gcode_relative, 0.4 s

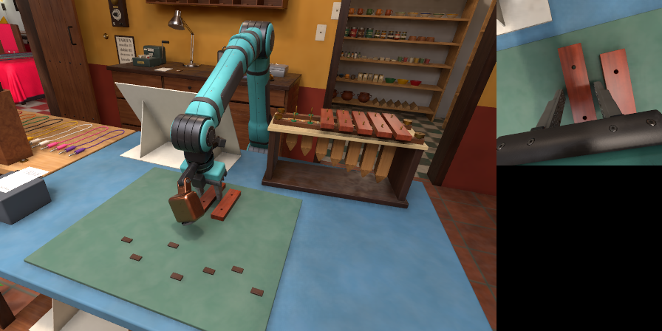R 697 -167 807, -33 10 -94, 29 96 0, 48. Base. Camera 1351 -55 1248, -88 -1 -47, -3 100 4

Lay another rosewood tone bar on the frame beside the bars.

G91 G1 X-0.3 Y-0.2 Z-1.0
